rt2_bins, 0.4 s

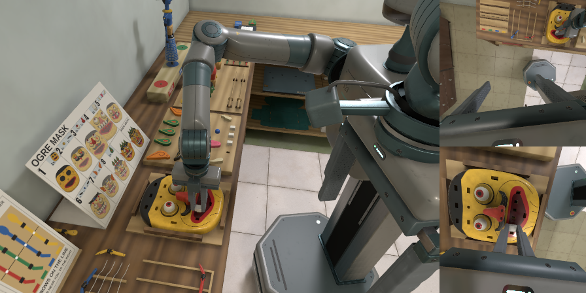R 557 69 47, 0 0 -100, -97 26 0, 21. L 376 436 468, 0 0 -100, 0 -100 0, 128. Base. Camera 564 604 795, -9 -73 -68, -99 11 2

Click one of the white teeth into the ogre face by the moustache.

0 128 128 123 128 128 128 255 128 128 128 128 128 128 0 128 128 128
